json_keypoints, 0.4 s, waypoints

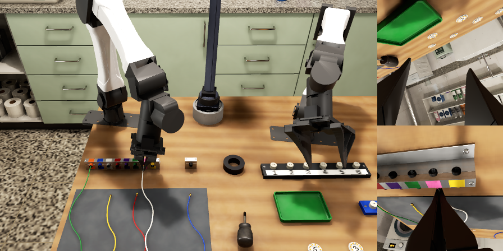R 285 -145 30, 40 -12 -91, -13 97 -19, 1. L 288 299 110, 80 1 -60, 36 79 50, 75. Camera 861 50 654, -77 -10 -63, -13 99 0
{"right": {"points": [237.1, -130.4, 139.7, 286.0, -155.3, 32.4, 283.1, -134.6, 28.4]}, "left": {"points": [191.3, 297.6, 181.4, 304.8, 336.5, 133.6, 270.4, 261.9, 85.9]}}

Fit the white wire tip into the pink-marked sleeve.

{"right": {"points": [239.2, -139.4, 141.2, 286.2, -155.0, 31.4, 283.5, -135.2, 29.3]}, "left": {"points": [191.3, 297.7, 181.4, 304.7, 336.6, 133.6, 270.4, 262.0, 85.9]}}
